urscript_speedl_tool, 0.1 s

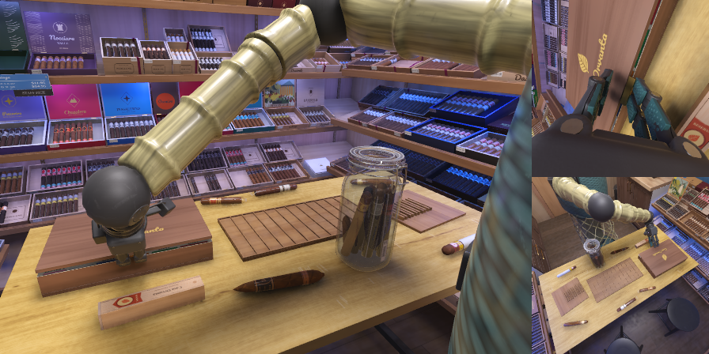R -262 363 553, -26 75 61, 29 66 -69, 35. Base. Camera 1189, 0 36 93, 100 -1 0

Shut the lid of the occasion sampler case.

speedl(in_tool([0.000, 0.010, 0.011, 0.00, 0.00, 0.00]), a=5)
rq_move(175)
set_base([0.000, 0.000, 0.00])
